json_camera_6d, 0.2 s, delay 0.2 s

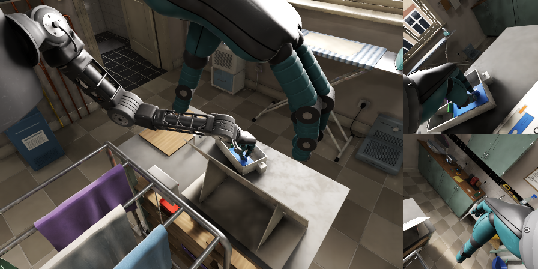R 34 -19 229, 3 73 68, 93 23 -29, 96, tips 15 -12 123, 21 106 124, 4 106 125, -13 107 122. L 171 85 974, 2 71 70, -85 38 -36, 0, tips 16 -38 124, 16 -54 125, 7 -45 62, -10 -43 56. Base. Camera 806, -3 -73 -68
{"right": {"position": [0.034, -0.019, 0.229], "rotation": [0.368, -0.641, 0.674, 0.929, 0.230, -0.288], "gripper": 0.096, "thumb": [0.015, -0.012, 0.123], "index": [0.021, 0.106, 0.124], "middle": [0.004, 0.106, 0.125], "ring": [-0.013, 0.107, 0.122]}, "left": {"position": [0.171, 0.085, 0.974], "rotation": [0.528, 0.592, -0.609, -0.849, 0.383, -0.364], "gripper": 0.000, "thumb": [0.016, -0.038, 0.124], "index": [0.016, -0.054, 0.125], "middle": [0.007, -0.045, 0.062], "ring": [-0.010, -0.043, 0.056]}, "base": [0.000, 0.000, 0.000]}

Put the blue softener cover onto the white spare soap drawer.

{"right": {"position": [0.034, -0.019, 0.229], "rotation": [0.368, -0.641, 0.674, 0.929, 0.230, -0.288], "gripper": 0.096, "thumb": [0.015, -0.012, 0.123], "index": [0.021, 0.106, 0.124], "middle": [0.004, 0.106, 0.125], "ring": [-0.013, 0.107, 0.122]}, "left": {"position": [0.171, 0.087, 0.975], "rotation": [0.528, 0.592, -0.609, -0.849, 0.384, -0.363], "gripper": 0.000, "thumb": [0.016, -0.037, 0.124], "index": [0.016, -0.055, 0.125], "middle": [0.007, -0.045, 0.062], "ring": [-0.010, -0.044, 0.056]}, "base": [0.000, 0.000, 0.000]}
